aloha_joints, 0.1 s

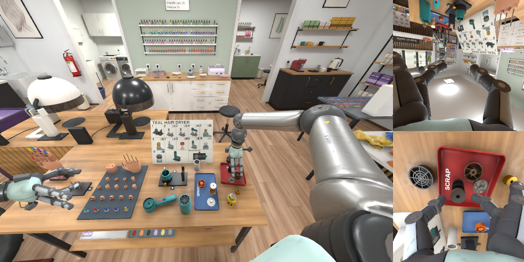R joints 100 56 -126 83 -64 9 -44, 536 -453 88, -1 -1 -100, -94 33 1, 48, tips 0 -34 144, 23 93 136, 0 32 146, -23 96 135. L joints 81 71 -92 88 -31 55 -38, 584 265 294, 16 -93 -34, 98 17 0, 44, tips 0 31 145, 23 -101 131, 0 -30 147, -23 -101 131. Torso joints 767. Base. Head -24 36. Camera 136 -35 729, 74 -32 -59, -40 -92 0
[1.414, 1.231, -1.602, 1.530, -0.543, 0.963, -0.657, 0.35, 0.000, 0.031, 0.145, 0.023, -0.101, 0.131, 0.000, -0.030, 0.147, -0.023, -0.101, 0.131, 1.739, 0.980, -2.193, 1.445, -1.114, 0.150, -0.764, 0.38, 0.000, -0.034, 0.144, 0.023, 0.093, 0.136, 0.000, 0.032, 0.146, -0.023, 0.096, 0.135, 0.767, 0.000, 0.000, 0.000, -0.413, 0.633]

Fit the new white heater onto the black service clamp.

[1.414, 1.231, -1.602, 1.530, -0.543, 0.963, -0.657, 0.35, 0.000, 0.031, 0.145, 0.023, -0.103, 0.128, 0.000, -0.030, 0.147, -0.023, -0.103, 0.129, 1.780, 0.996, -2.175, 1.512, -1.161, 0.137, -0.734, 0.39, 0.000, -0.035, 0.144, 0.023, 0.101, 0.130, 0.000, 0.032, 0.147, -0.023, 0.103, 0.129, 0.767, 0.000, 0.000, 0.000, -0.410, 0.633]
